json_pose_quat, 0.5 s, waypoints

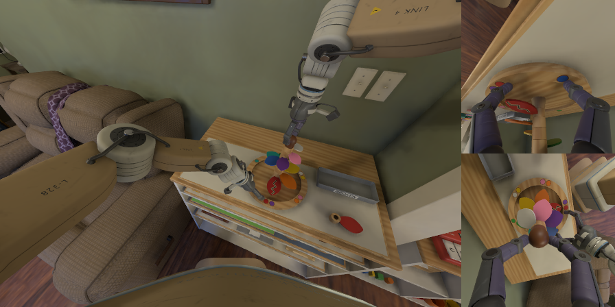R 474 -202 280, 0 0 -100, -74 67 0, 28, tips 0 -22 145, 0 23 146. L 419 -102 50, 23 -44 -87, 88 47 -1, 87, tips 0 52 146, 0 -52 147. Base. Head 0 49. Camera 96 0 634, 66 0 -75, 0 -100 0
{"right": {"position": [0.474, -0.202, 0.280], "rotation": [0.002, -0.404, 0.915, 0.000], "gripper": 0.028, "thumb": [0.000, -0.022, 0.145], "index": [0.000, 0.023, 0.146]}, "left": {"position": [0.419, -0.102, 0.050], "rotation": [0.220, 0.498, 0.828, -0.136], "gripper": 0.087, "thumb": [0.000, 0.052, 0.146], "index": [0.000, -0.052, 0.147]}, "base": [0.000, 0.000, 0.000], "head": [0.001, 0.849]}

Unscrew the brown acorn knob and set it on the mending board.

{"right": {"position": [0.473, -0.204, 0.282], "rotation": [-0.002, -0.836, 0.548, -0.001], "gripper": 0.013, "thumb": [0.000, 0.006, 0.132], "index": [0.000, -0.017, 0.124]}, "left": {"position": [0.419, -0.101, 0.048], "rotation": [0.220, 0.498, 0.829, -0.133], "gripper": 0.057, "thumb": [0.000, 0.041, 0.146], "index": [0.000, -0.036, 0.147]}, "head": [0.002, 0.848]}
